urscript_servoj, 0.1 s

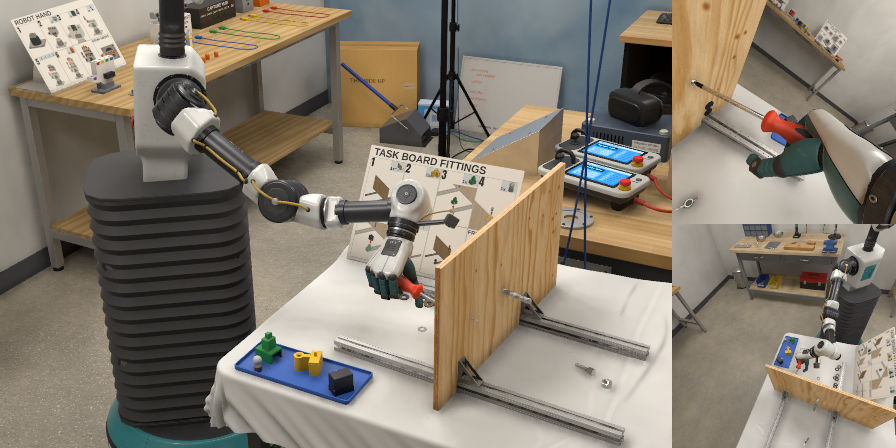R joints 52 35 46 -20 -103 98, 450 -659 869, -1 -12 -99, -62 -78 10, 0, tips 53 16 119, 18 29 73, 5 33 67, -8 33 60, -24 37 53. Torso joints 275. Base. Camera 148 -2269 1853, 10 89 -44, 99 -13 -3
servoj([0.9053, 0.6095, 0.8115, -0.3521, -1.7949, 1.7144])
rq_move(255)
set_thumb([0.053, 0.016, 0.119])
set_index([0.018, 0.029, 0.073])
set_middle([0.005, 0.033, 0.067])
set_ring([-0.008, 0.033, 0.060])
set_little([-0.024, 0.037, 0.053])
set_torso([0.275])
set_base([0.000, 0.000, 0.0000])

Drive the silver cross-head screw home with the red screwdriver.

servoj([0.9308, 0.5882, 0.7424, -0.4390, -1.7749, 1.6809])
rq_move(253)
set_index([0.018, 0.028, 0.073])
set_middle([0.006, 0.036, 0.065])
set_ring([-0.008, 0.037, 0.054])
set_little([-0.023, 0.038, 0.053])
set_base([0.000, 0.000, 0.0003])
